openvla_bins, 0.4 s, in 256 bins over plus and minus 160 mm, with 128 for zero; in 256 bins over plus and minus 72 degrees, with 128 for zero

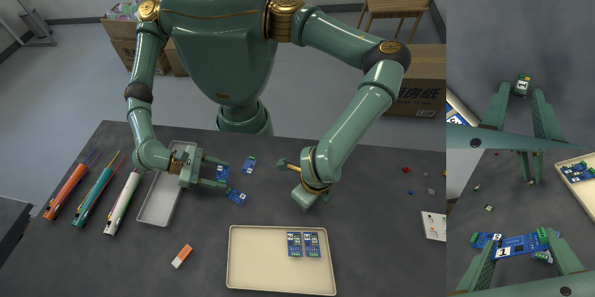R -1 77 683, 94 27 21, -11 83 -55, 59. L 236 149 654, 17 56 81, 76 -60 25, 28. Camera 664, -17 -57 -80

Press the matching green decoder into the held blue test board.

128 128 128 128 128 128 114 128 129 129 129 128 129 0
